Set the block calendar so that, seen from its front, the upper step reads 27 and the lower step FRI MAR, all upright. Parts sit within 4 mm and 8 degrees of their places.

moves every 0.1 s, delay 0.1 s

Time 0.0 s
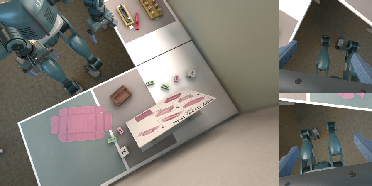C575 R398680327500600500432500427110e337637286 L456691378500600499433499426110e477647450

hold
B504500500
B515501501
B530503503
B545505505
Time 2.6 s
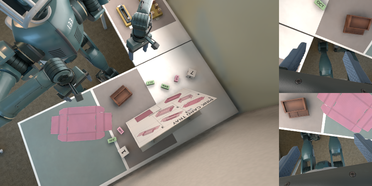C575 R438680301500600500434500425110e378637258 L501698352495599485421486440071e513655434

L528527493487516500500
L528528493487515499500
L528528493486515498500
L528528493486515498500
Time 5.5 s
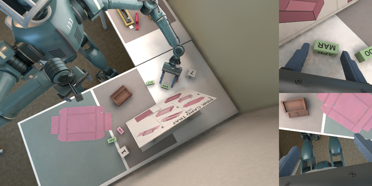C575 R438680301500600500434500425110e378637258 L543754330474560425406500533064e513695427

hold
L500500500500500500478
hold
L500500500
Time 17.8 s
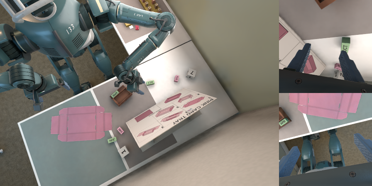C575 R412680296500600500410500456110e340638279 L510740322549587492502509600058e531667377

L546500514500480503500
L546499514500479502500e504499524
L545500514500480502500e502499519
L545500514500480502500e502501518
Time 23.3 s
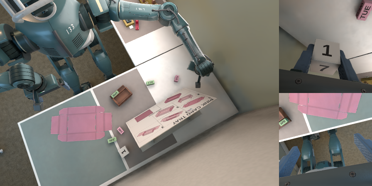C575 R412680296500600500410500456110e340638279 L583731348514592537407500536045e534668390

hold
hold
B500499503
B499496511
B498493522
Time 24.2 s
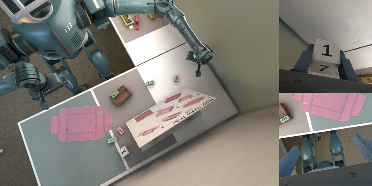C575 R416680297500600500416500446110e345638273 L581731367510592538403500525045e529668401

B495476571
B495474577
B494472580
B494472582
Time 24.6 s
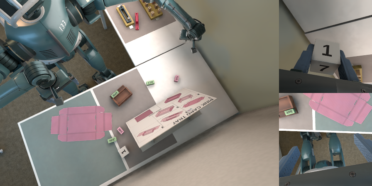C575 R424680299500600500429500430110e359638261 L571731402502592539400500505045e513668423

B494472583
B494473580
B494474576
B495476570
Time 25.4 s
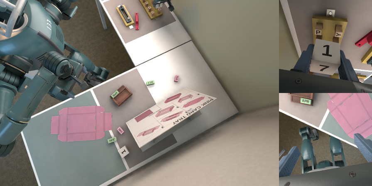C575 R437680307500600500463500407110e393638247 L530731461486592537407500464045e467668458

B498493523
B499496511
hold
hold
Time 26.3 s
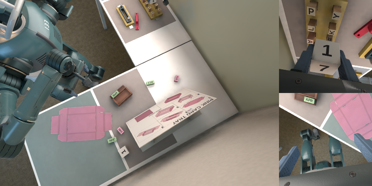C575 R438680309500600500468500405110e400638246 L522731468484592536409500459045e458668462

L494500480492498494500
L491500470489498493500
L487501459488498492500
L485501450488497492500
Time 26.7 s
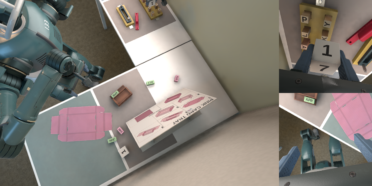C575 R438680309500600500468500405110e400638246 L520731460490596526410503457045e453668467

L484501445488497492500
L484501444488498493500e492499507
L484502444488498493500
L484502443487498492500
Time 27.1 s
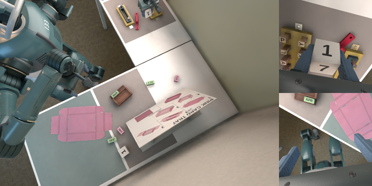C575 R438680309500600500468500405110e400638246 L513731438501600509412505453045e448669472

L483502443487497492500
L484501444488497492500
L484502443488498492500
L484501443488498492500e506499494
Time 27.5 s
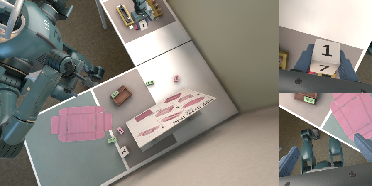C575 R438680309500600500468500405110e400638246 L506732415512599492414507449045e447670473

L484501444488498492500e508498493
L484501443488498491500
L484502443488498492500
L484502443488497492500
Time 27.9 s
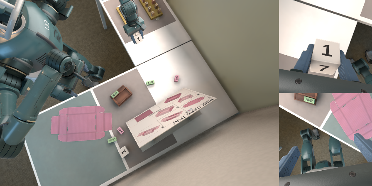C575 R438680309500600500469500405110e400638246 L499733391524594476417508445045e450670470

L484501444488497492500
L484501444487498491500e521507475
Re500500500 L484501443487498491500e523509471
L483501443488497492500
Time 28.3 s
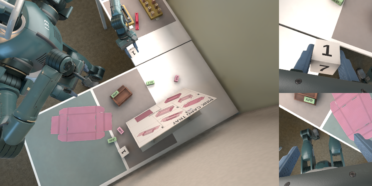C575 R438680309500600500469500405110e400638246 L492733368536585462420507441045e458673462

L483501443488497492500
L484501444488498492500
L484501443488498491500
L484501443488497491500e514529449
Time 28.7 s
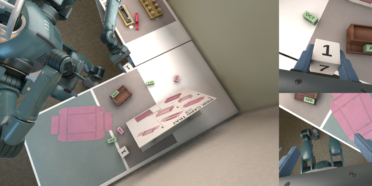C575 R438680309500600500468500405110e400638246 L485734344546573450422505437045e467680446

L484501444487497492500e509528449
L484501445487498492500e504528448
L486502451488498491500e499529454
L488504457489498491500e494530459
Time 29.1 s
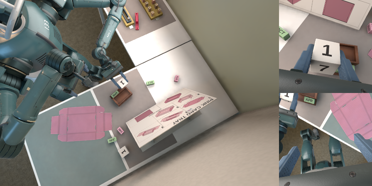C575 R438680309500600500468500405110e400638246 L478734321555558440425502433045e472692425

L491508468489498492500e491528471
L494512479491498494500
L496512489494499496500
L499509496
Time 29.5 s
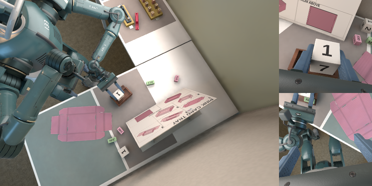C575 R438680309500600500469500405110e400638246 L474737306563542434428500431045e469704412

hold
hold
L500500501
hold
L500500500
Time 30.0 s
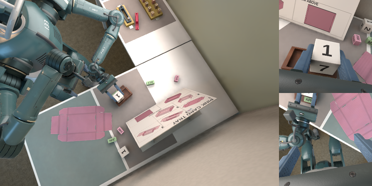C575 R438680309500600500469500405110e400638246 L474740305564539434428499431045e468706411

L502501499
L504502497499500500500
L504503497499500501500
L502504498
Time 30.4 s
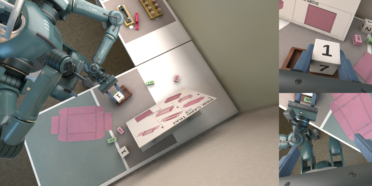C575 R438680309500600500468500405110e400638246 L475740305564539433428499431045e467706411

L500505499
L499506499
L498507500
L500500500
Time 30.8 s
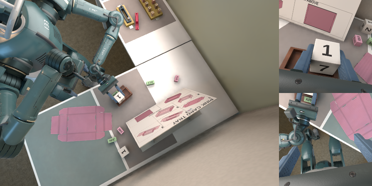C575 R438680309500600500468500405110e400638246 L475741304564538433428499430045e467707411

L500500501
hold
L500500501500500500500
hold
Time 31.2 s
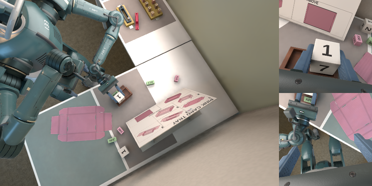C575 R438680309500600500468500405110e400638246 L475741304563539433428498431045e467707411

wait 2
L500499500500501500500
L499499500
L499501500500501500500
L499503500
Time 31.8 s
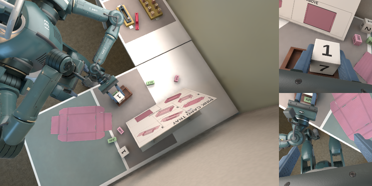C575 R438680309500600500468500405110e400638246 L475741305563539433427498431045e467707411

L500505499
L499506499
L499506499
L499504499
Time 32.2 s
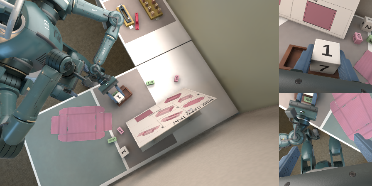C575 R438680309500600500468500405110e400638246 L474743304562539432427498432045e467708411

hold
hold
L500500500
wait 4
L500500500500500500510
hold
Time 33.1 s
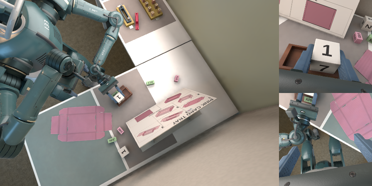C575 R438680309500600500468500405110e400638246 L474743304562539432427498432045e466708411

hold
hold
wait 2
R501502498502503500460 L498496502
R502504496504507501460 L495491505
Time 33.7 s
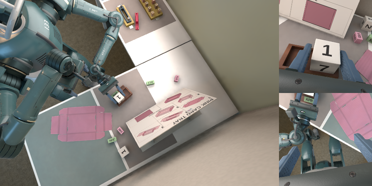C575 R438680309500600500468500405110e400638246 L474743304562539432427498432055e466708411

R503509492507512502460 L491481509
R505512489509516502460 L488474513500500501500
R507517485510517502464 L489473518502500502500e507485512
R509520483509517502500 L492477523504500504500e508481515
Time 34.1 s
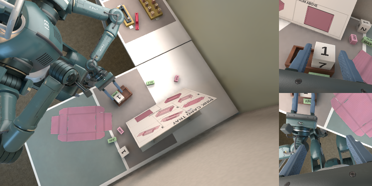C575 R440684305499599511451509413076e397642242 L470735309562540432427498432055e467706414

R510522481509517502500 L498484530506500506500e507479523
R510522481509517502500 L503490537508500507500e505478532
R510523480510518502500 L507493546509499508500e502476543
R510522481510517502500 L507494552508499508500e496476551
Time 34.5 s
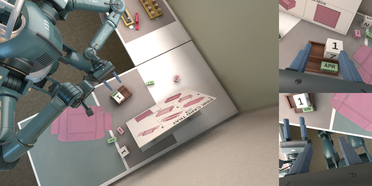C575 R444693298500597525431518430054e390651235 L470729322558551437427499432055e470698423

R510522480510517502500 L508494556508500508500e490473557
R510522480509517502500 L509494557509500508500e484472558
R510523480509517502500 L509494557509500508500e478470558
R510523480509517502500 L508493557508500508500
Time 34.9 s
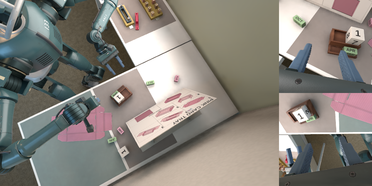C575 R448702289505593538416524452054e383658231 L473726345552565444427499431055e466687446

R510524480510517502500 L508494558508500508500
R510522481510517502500 L508494557509500508500
R510522481509517502500 L508494556509499509500
R510523480509517502500 L508494556509500509500
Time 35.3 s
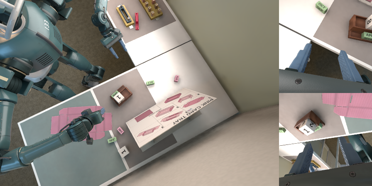C575 R453712281512587549406526478054e376665228 L476724369544576452427499431055e452677468

R510523480509517502500 L508494556508500508500
R510523480509517502500 L508494557508500508500
R510522481509517502500e490507499 L507494557509500509500
R510522481510517502500e492506499 L507495557509500509500e482497509
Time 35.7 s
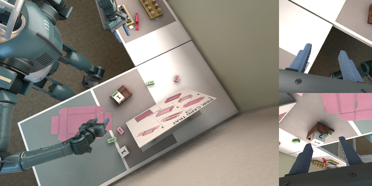C575 R457722273522580555403524504054e372670227 L480721393535586462428499431055e433673482

R510523480510518502500 L508495556509500508500e473500511
R510524480509518502500 L507495555508500508500e477502509
R509522481509517502500 L506494548508500508500e487500505
R510523481509517502500 L505496539509500508500e497500501
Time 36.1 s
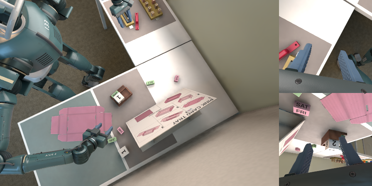C575 R461731265535573559407519532054e369673227 L483718416524593473428498431055e421673487

R510523480509517502500 L504497526507500506500
R510523481510517502500 L503498516506500504500
R509520483510517501500 L501499507
R508518486509517502500 L500500502501500501500
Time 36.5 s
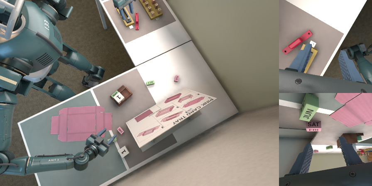C575 R465740257547566559417510555054e369678227 L485717425517597481428499431055e420673487

R507516490508516502500
R507513496507513501500
R505510500505508501500
R503506501
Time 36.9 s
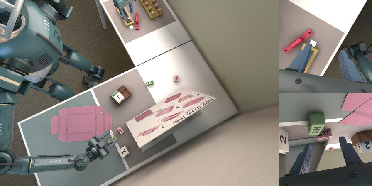C575 R468747254557560555430501572054e369681227 L485717426516597481428499431055e421673487

R502502501500501500500
hold
hold
hold
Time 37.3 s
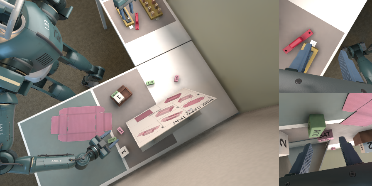C575 R469748254558560555432500573054e369682227 L485717426516597482428499431055e421673487

R503502502
R506504505
R508507507
R509510508
R509512508
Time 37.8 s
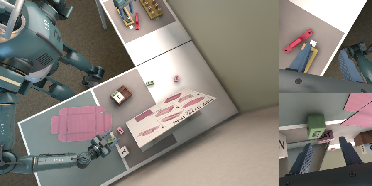C575 R471749255558560555432500573054e372683228 L485717426516597482428499431055e421673487

R509513508
R507512506
R506510506
hold
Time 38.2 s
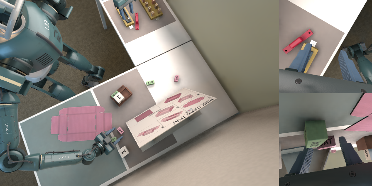C575 R474754259558560555431500573054e376686229 L485717426516597482428499431055e421673487

hold
R500500500
R500500500500500500478
hold
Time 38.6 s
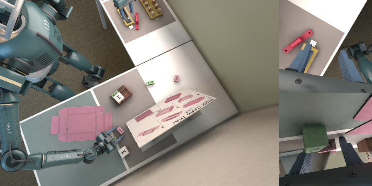C575 R475755259558560555432500573054e377687229 L485717426516597481428499431055e421673487

hold
hold
hold
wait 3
R500493500
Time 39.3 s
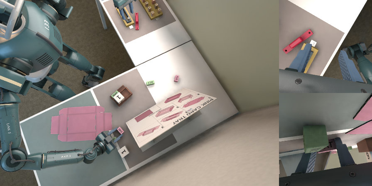C575 R475755259558560555432500573038e377687229 L485717426516597481428499431055e421673487

R500484500
R500470501497498500500e496479496
R500460504494495501500
R500458508490492502500
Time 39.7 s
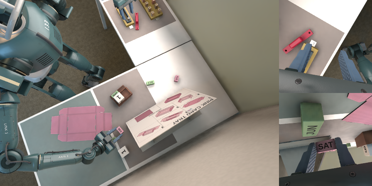C575 R475747260557562554430502572038e376683228 L485717426516597482428499431055e421673487

R500463512487489502500
R500470516485487502500
R500474520484487502500
R499474523484488503500
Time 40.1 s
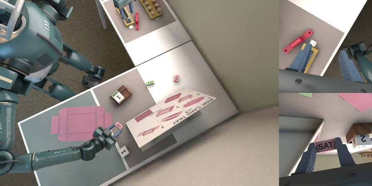C575 R475733265547573549420512558038e377672228 L485717426517597482428499431055e421673487

R499474523484488503500
R499474524484487502500
R499477523484487502500
R499480524485487502500
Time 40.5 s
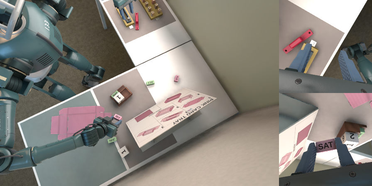C575 R474722275537585538411521539038e383663230 L485717426516597482428499431055e421673487

R500484524485488503500
R500490524485488503500e524476515
R499494524484487502500
R499497524484487502500
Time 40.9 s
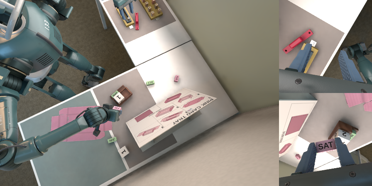C575 R474716285528593524405524518038e393653236 L485717426516597482428499431055e421673487

R499498523485488502500
R499498524484488502500
R499499524484488502500
R499499524485487503500
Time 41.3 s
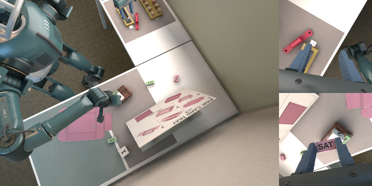C575 R474715295523597506403523495038e403646244 L485717426516597482428499431055e421673487

R499500524485487503500
R499504524485487502500
R499510524484488502500
R499515524484488502500
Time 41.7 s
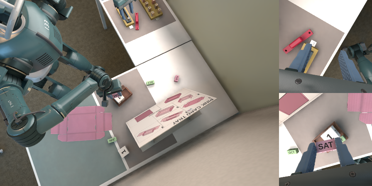C575 R473716305520597488405516473038e414640256 L485717426516597482428499431055e421673487

R499519524485488502500e526497540
R499521524485487502500
R499522523484487502500
R499522524484487502500
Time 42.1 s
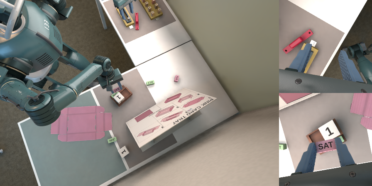C575 R473724314520593470411504454038e424639273 L485717426517597482428499431055e421672487

R499523523484487502500
R499523520485488502500
R500526517485488502500
R503529511486489502500e514528529
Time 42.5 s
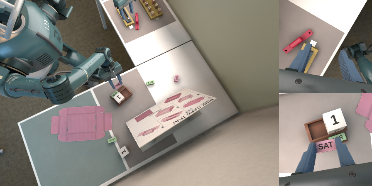C575 R473734323524585453421489440038e433644291 L485717426516597482428499431055e421672487

R504531505488490502500e513537516
R504524500493494501500e509532505
R503516498497497500500e504519498
R501508498e502510497 L500500500
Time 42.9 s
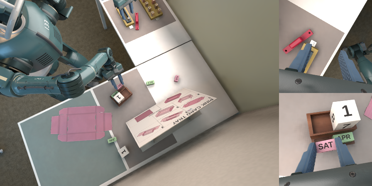C575 R474744325528578444429478433038e438656299 L485717426516597482428499431055e421672487

R500503499
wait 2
R500500500
R502501499
R504503499e501507497
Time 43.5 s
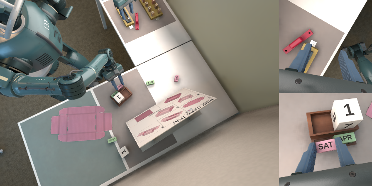C575 R474746325529578444429478433038e438659299 L485717426516597481428499431055e421672487

R505504498e501510494
R505503498501500500500e501509495
R505502497e500506493
R503503498
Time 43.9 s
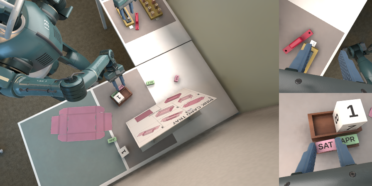C575 R476747324529578445429479433038e439662297 L485717426516597482428499431055e421672487

R502505499
R501506501
R501505501
hold
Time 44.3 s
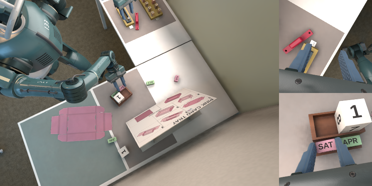C575 R477749324529578445429479433038e439664296 L485717426516597481428499431055e421672487

R500501501
hold
hold
R500500500500500501510
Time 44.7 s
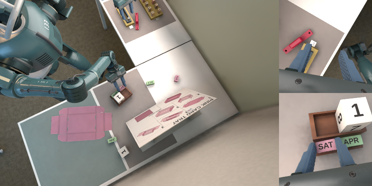C575 R477749324529578445429479433038e439664297 L485717426517597481428499431055e421672487

hold
R500500500
hold
hold
